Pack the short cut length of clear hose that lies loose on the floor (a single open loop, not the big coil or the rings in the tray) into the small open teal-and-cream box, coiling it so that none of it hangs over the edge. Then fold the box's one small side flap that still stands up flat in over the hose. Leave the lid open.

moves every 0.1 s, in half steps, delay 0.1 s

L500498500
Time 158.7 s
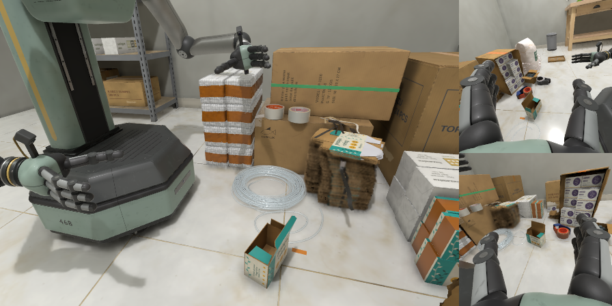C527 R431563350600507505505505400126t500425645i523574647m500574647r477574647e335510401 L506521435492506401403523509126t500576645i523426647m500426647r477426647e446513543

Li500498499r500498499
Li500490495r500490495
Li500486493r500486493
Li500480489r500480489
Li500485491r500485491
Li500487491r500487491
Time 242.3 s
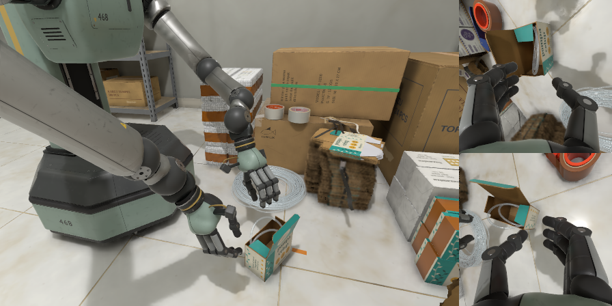C527 R497611350554584506464530412025t500478645i523520646m500520646r477520647e423493308 L517607385528588462456547577057t500538645i523462647m500464647r477462647e476533488

L497508506502508490500t500496500m500503500
L495520512501514481500t500502500
L495524512501514477500t500501500i500502500r500501500
L494524510502514478500t500501500m500501500r500502500
L495520507503514480500t500497500r500501500
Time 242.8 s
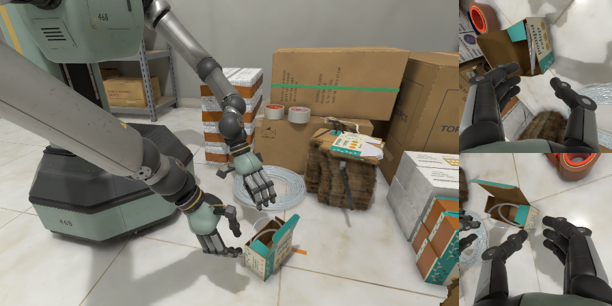C527 R497611350554584506464530412025t500478645i523520646m500520646r477520647e423493308 L516612387537584459472551581050t500535645i523466647m500467647r477466647e476533492

L498520505503512485500t500493499i500503499m500503499r500503499
L498520501504510486500t500499500i500501500m500501500r500501500e506494494
L497516499505510488500t500495499i500504500m500504500r500504500
L501514497506508490500t500500501i500501500m500501500r500501500
L504514495507508492500t500499500i500504500m500503500r500504500
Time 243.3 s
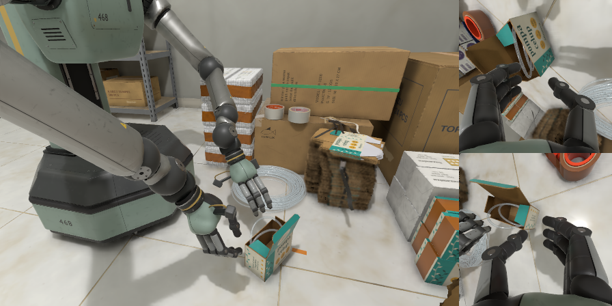C527 R497611350554584506464530412025t500478645i523520646m500520646r477520647e423493308 L516617387542581459486550585044t500531644i523468646m500469646r477469646e477532492

L508512489506508494500t500496500r500502500
L508510485506506494500t500499500i500501500m500501500r500501500
L508510485505506497500t500498500i500503500m500503500r500503500
L506510486504504498500t500496499
L504514486503496501500t500500501i500501500m500501500r500501500
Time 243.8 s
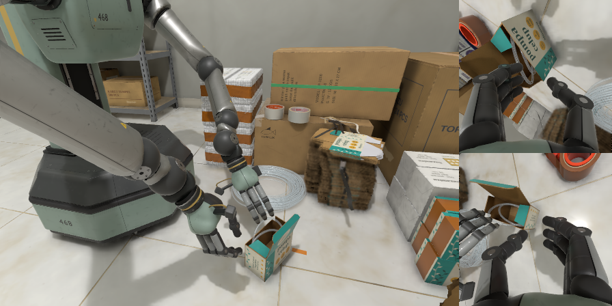C527 R497611350554584506464530412025t500478645i523520646m500520646r477520647e423493308 L518621384544581461494546589038t500528645i523472646m500473646r477472646e477531484

L500518487502490504500t500501500i500499500m500499500r500499500
L497520490500484509500i500499500
L497520490499478512500t500502500i500499500
L496522488497470515500t500502500m500499500
L494522489495468516500
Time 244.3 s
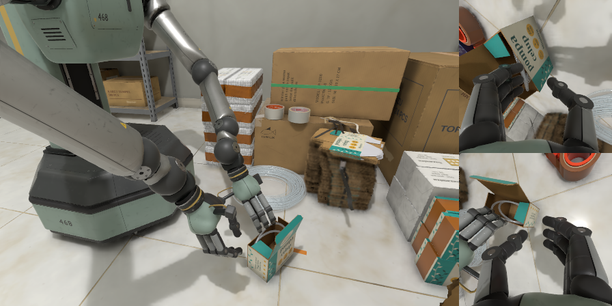C527 R497611350554584506464530412025t500478645i523520646m500520646r477520647e423493308 L518627380542585468475545586040t500529645i523471646m500472646r477471646e471533474

L495518496498478510500
L497508499
Li500501501
hold
L499504503501500502500i500500501
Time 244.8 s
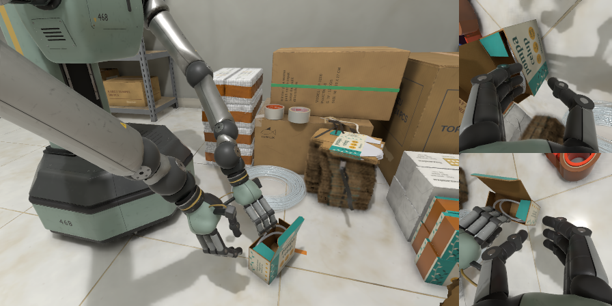C527 R497611350554584506464530412025t500478645i523520646m500520646r477520647e423493308 L518628379541586471464545582042t500530645i523470646m500471646r477471646e468534470

L500500504496496505500i500501501
L500496504490492507500t500499500m500501500r500501500
L502498504481490510500i500500501
L501502502472488515500t500495499i500501500m500502500r500502500
L498502501467486520500t500491498i500503499m500505499r500505499
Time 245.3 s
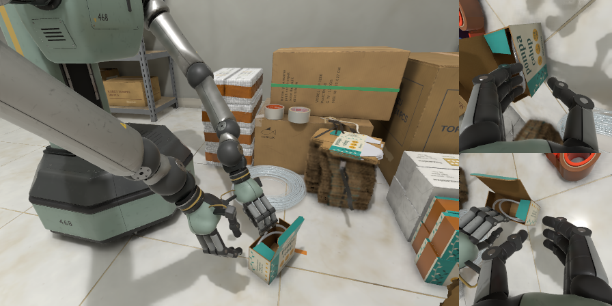C527 R497611350554584506464530412025t500478645i523520646m500520646r477520647e423493308 L517628379537585464456551574041t500530645i523471647m500471646r477472646e468535474

L497504499470484520500t500489497i500505499m500506499r500505499e493510522
L497504499477484517500t500494499i500503500m500504500r500503500
L497500499485486515500t500503501i500499501m500499501r500499501
L496500497490486515500t500510502i500495501m500494501r500495501
L500498496491486514500t500507502i500499501m500497501r500499501
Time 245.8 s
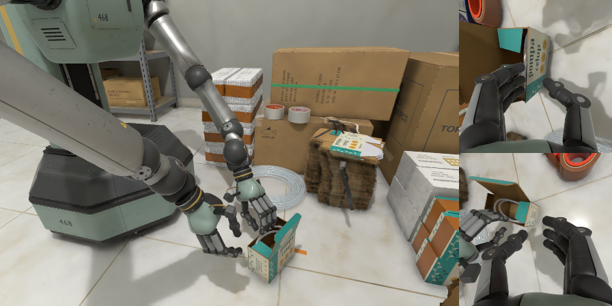C527 R497611350554584506464530412025t500478645i523520646m500520646r477520647e423493308 L517629379529582450436555553033t500524644i523473647m500474646r477473647e466539479

L499498494494488510500t500508501i500497500m500496500r500496500
L498498496496490509500t500506501i500497500m500496500r500496500
L497500499497492506500t500505500r500495499
L500498500
hold
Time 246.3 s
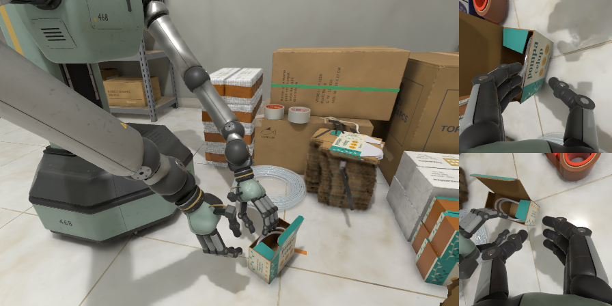C527 R497611350554584506464530412025t500478645i523520646m500520646r477520647e423493308 L516629378527582449428552546047t500533645i523469647m500469647r477467646e465539478

Li500499500
hold
L500500500t500498500i500502500m500502500r500501500
L502502499504502498500t500499500i500501500m500501500r500499500
L505502497506504499500t500494499i500503499m500503499r500502500
L504502495504506500500t500499500i500502500m500502500r500501500
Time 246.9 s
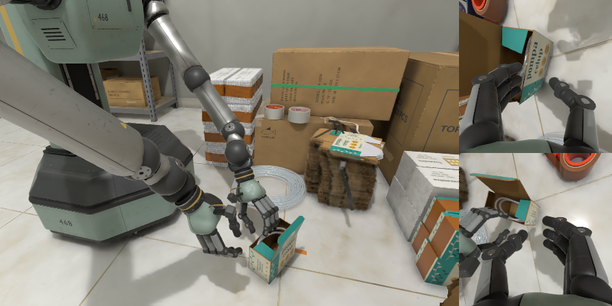C527 R497611350554584506464530412025t500478645i523520646m500520646r477520647e423493308 L517630377527583451429551548045t500532645i523470647m500470647r477467646e465538476

L504504495504506500500t500496500i500505500m500505500r500504500
L505506497507504501500t500496500r500504500
L504504495507504501500i500505500m500505500r500506500
L505504497506504499500t500496500i500504500m500505500
L504504495504504500500t500496500r500504500
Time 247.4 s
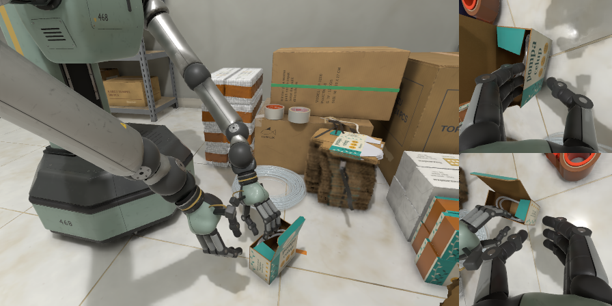C527 R497611350554584506464530412025t500478645i523520646m500520646r477520647e423493308 L518631376525585454431549553035t500527645i523475646m500475646r477472646e466535470

Li500502500r500504500
Lt500500501i500500501m500499500r500500501
Lt500495499i500504500m500503500r500502500
Lt500499500i500501500m500500501r500500501
R500500500 L498500501t500498499i500502499m500501500r500501500
R500510500e504512503 L499510503t500501500i500500499m500499500r500502500e502508495
R500524500e503526501 L498526501m500499500r500503500e502524495
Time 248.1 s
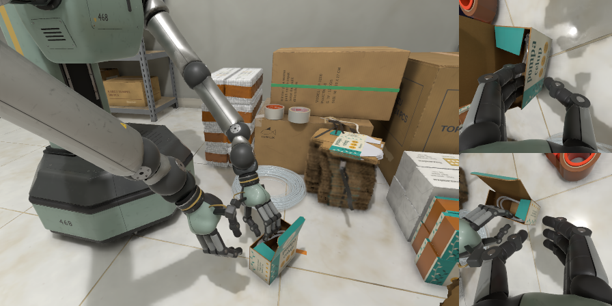C527 R497611350554584506464530412025t500478645i523520646m500520646r477520647e423494308 L519632376524586455432548555027t500523644i523477647m500479647r477476647e467534467

R498534501e500538500 L500536500t500501501i500501500e501536497
R500532500e500536500 L500532500e501536497
R500518500e500522500 L500518500e501522497
hold
hold
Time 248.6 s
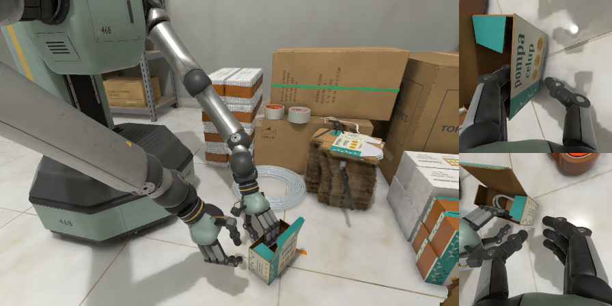C527 R497618350554584506464530412025t500478645i523520646m500520646r477520647e423500308 L519640376524586455432548555028t500524645i523477646m500478647r477479646e467541467

Li500502500
hold
Lr500499501
L498496501502502499500r500498501
L500490500501502497500i500501500
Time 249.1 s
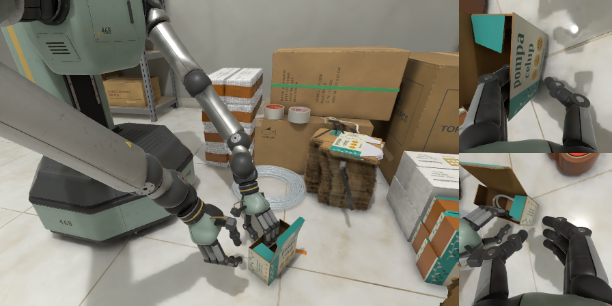C527 R497618350554584506464530412025t500478645i523520646m500520646r477520647e423500308 L519640376524586455432548555028t500524645i523477647m500478647r477479647e467541467

L501484502500502496500t500501500m500499500r500497500
L501482502500502496500r500497500
L502480499500504496500t500502500i500499500m500498500r500497500
L502480499502504495500t500501500i500498500
L500478500502506495500t500502500i500497500m500498500
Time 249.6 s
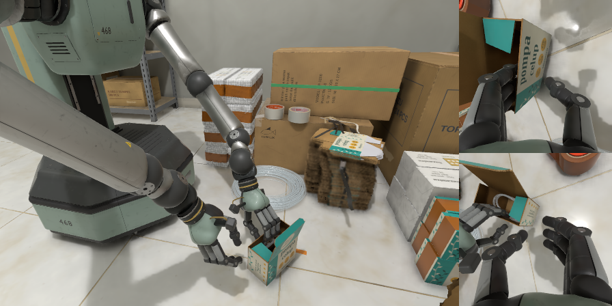C527 R497619350554584506464530412025t500478645i523520646m500520646r477520647e423501308 L519635376527585455436550558031t500525645i523477647m500476647r477475647e468542472

L500478500502506495500
L500476500503506494500t500503500i500497500m500498500r500498500
L499474498505508493500m500498500
L501474502507508492500i500498500m500498500
L501472502506508490500t500502500i500498500m500498500r500498500
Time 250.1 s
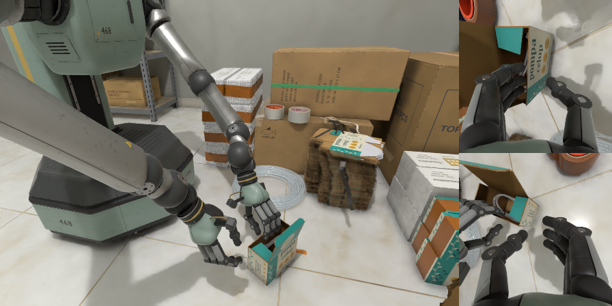C527 R497619350554584506464530412025t500478645i523520646m500520646r477520647e423501308 L519630376529585457442552563036t500528645i523474647m500474647r477474647e470542475

L500470500508510489500t500502500i500498500m500498500
L501470502510510488500t500502500i500498500m500498500r500498500
L505466502511510487500
L511458503518512483500
L519456506523512483500
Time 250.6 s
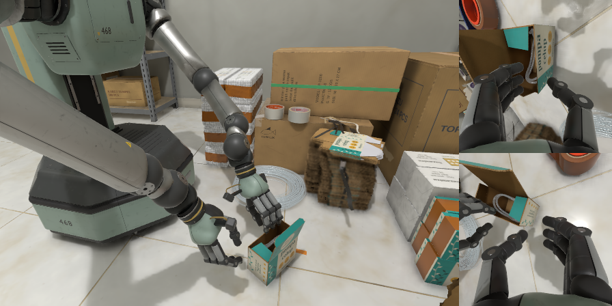C527 R497619350554584506464530412025t500478645i523520646m500520646r477520647e423501308 L521620377536586463457550575041t500530645i523471647m500472647r477471647e474540478

L527462508520510487500
L532474513515506490500
L532488517
L530498523
L531500524
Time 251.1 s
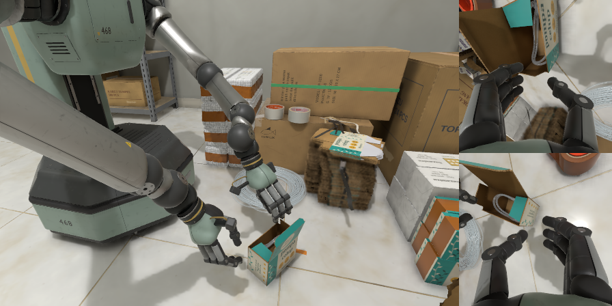C527 R497619350554584506464530412025t500478645i523520646m500520646r477520647e423501308 L529615381541587471464544582041t500530645i523471647m500472647r477471647e478535477

L532500526
L534502530e515488510
L527502524
L511500512
hold
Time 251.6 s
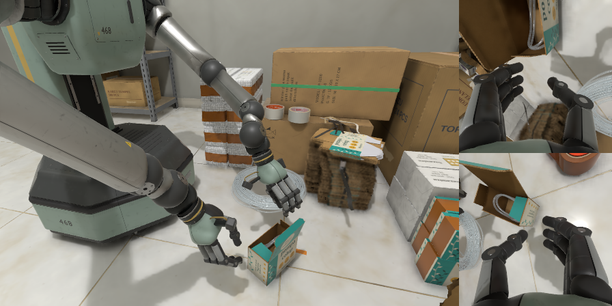C527 R497619350554584506464530412025t500478645i523520646m500520646r477520647e423500308 L536616387541587471464544582041t500530645i523471647m500472647r477471647e480534480

hold
hold
L506506499
L512512496
L511512494
L504512495
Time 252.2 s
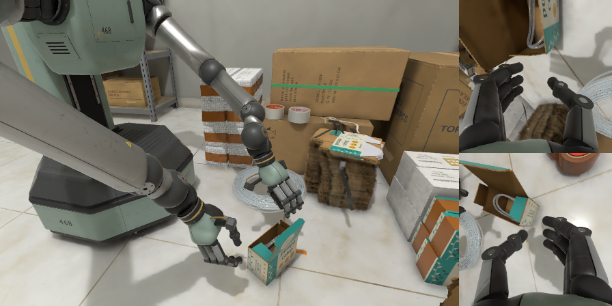C527 R497619350554584506464530412025t500478645i523520646m500520646r477520647e423500308 L537618386541587471464544582041t500530645i523471647m500472647r477471647e480533477

L500512496
L494510492
L493510490
L493510490
L491510491
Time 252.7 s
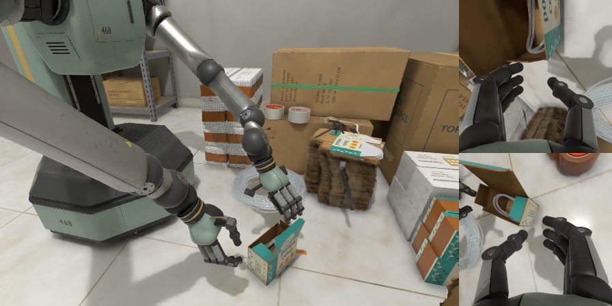C527 R497619350554584506464530412025t500478645i523520646m500520646r477520647e423500308 L537622384541587471464544582041t500530645i523471647m500472647r477471647e478533473

L489508492
L492510493
L494512497
L494512497
L496510497
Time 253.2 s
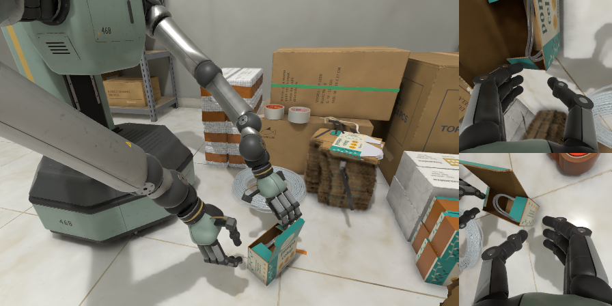C527 R497619350554584506464530412025t500478645i523520646m500520646r477520647e423500308 L535625382541587471464544582041t500530645i523471647m500472647r477471647e476534470

L497510499
L498508501
hold
hold
L498492501
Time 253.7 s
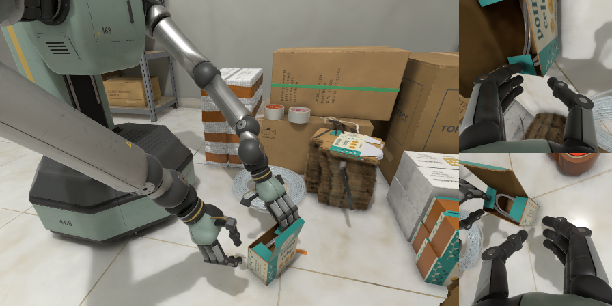C527 R497619350554584506464530412025t500478645i523520646m500520646r477520647e423500308 L534627382541587471464544582041t500530645i523471647m500472647r477471647e475534469

L499488503
L500480504
L501472506
L498462505
L498462508
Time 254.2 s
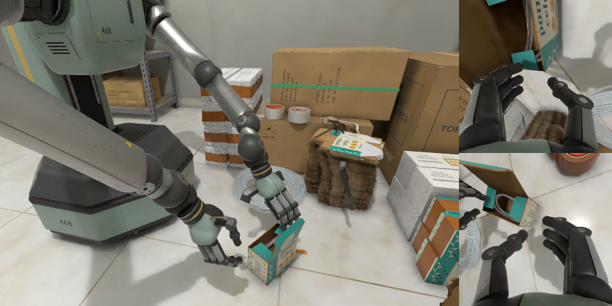C527 R497619350554584506464530412025t500478645i523520646m500520646r477520647e423500308 L534623382541586471464545582041t500530645i523471647m500472647r477471647e477534472

L498474505
hold
hold
hold
R494486497t500498500i500502500m500502500r500502500 L500482504499500503500t500501500i500499500m500499500
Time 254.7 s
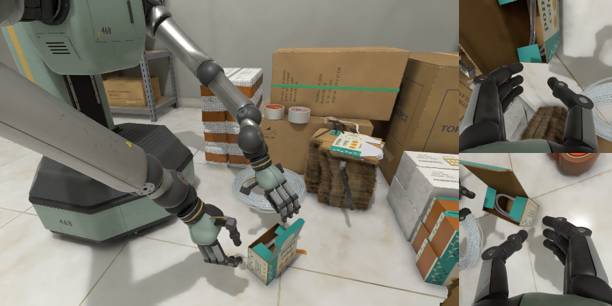C527 R497619350554584506464530412025t500478645i523520646m500520646r477520647e423500308 L534618383541587471464544582041t500530645i523471647m500472647r477471647e479534476

R489472492 L503466510
R487464489500502500500t500495500i500505500m500505500r500505500 L507460512497502504500t500504500i500496500m500496500r500496500
R486464487503502501500t500498500i500502500m500502500r500502500 L505460513498502505500t500501500i500499500m500499500r500499500
R486464487503502501500t500496500i500504500m500504500r500504500 L505460513498502508500t500504500i500497500m500496500r500496500e515488515
R485462488503504501500t500498500i500502500m500502500r500502500 L507460514498502508500t500501500i500499500m500499500r500499500
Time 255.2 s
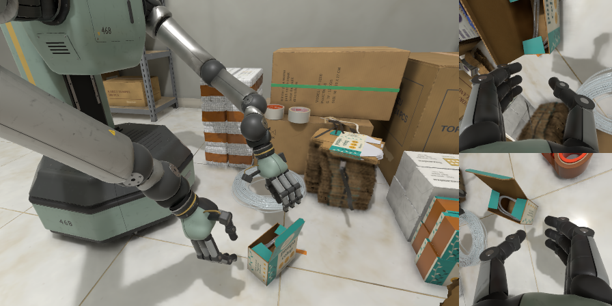C527 R494610347554584507463531413032t500474645i523524646m500524647r477524647e416495304 L535609386536588469463544582046t500532645i523469647m500469647r477469647e482533482

R484462486503504501500t500495500i500505500m500505500r500505500 L507458514498502508500t500504500i500496500m500496500r500496500
R484462486503504501500t500498500i500501500m500501500r500501500 L506460515498502508500t500501500i500499500m500499500r500499500
R484458486504504500500t500496500i500504500m500504500r500504500 L507458517496502509500t500504500i500496500m500496500r500496500
R483458484504504500500t500498500i500501500m500501500r500501500 L507460517497502511500t500501500i500499500m500499500r500499500
R482456483506506499500t500495500i500505500m500505500r500505500 L508458519497502511500t500504500i500496500m500496500r500496500
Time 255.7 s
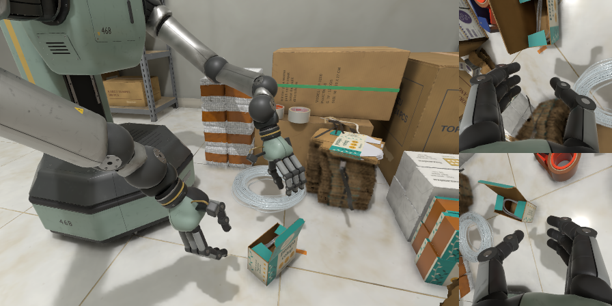C527 R489600343554584507459534415041t500470645i523529647m500528647r477528647e406489300 L537598390529590466461543581052t500535645i523466647m500466647r477466647e484530485

R482454483506506499500t500499500i500501500m500501500r500501500 L508458519498502513500t500501500i500499500m500499500r500499500
R479454482506506499500t500496500i500504500m500504500r500504500 L509456518496502514500t500505500i500496500m500496500r500496500
R482456483507506501500t500493500i500506500m500506500r500507500 L508460516496504514500t500507500i500494500m500494500r500493500
R488472490i500507500m500507500 L504476512498502508500t500509500i500492500m500492500r500491500
R496488497502500499500t500494500 L500490504
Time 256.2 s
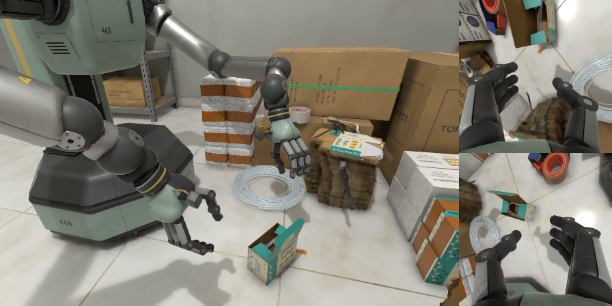C527 R485589339555583509455539420053t500464645i523535647m500535647r477535647e393485298 L539588395518591463458542581064t500541645i523460647m500460647r477459647e488526486

hold
L500498500
Rr500501500 Li500499500
hold
hold
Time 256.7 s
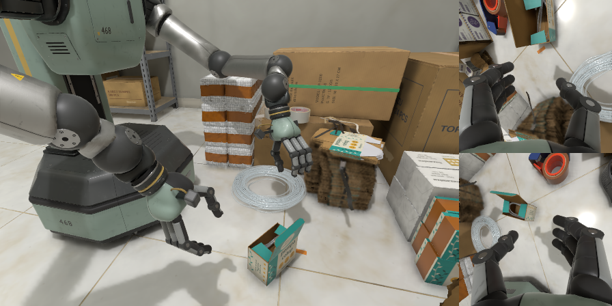C527 R485589339555583510455539420059t500461645i523537647m500537647r477537647e393485298 L539588395518591463458541581071t500545645i523456647m500456647r477456647e488526486

hold
hold
hold
hold
hold
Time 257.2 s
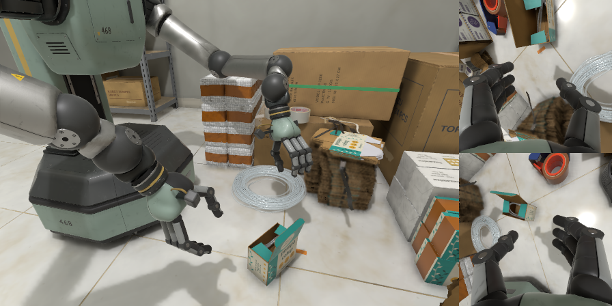C527 R485589339555583510455539420059t500461645i523537647m500537647r477537647e393485298 L539588395518591463458542581071t500545645i523456647m500456647r477456647e488526486

done
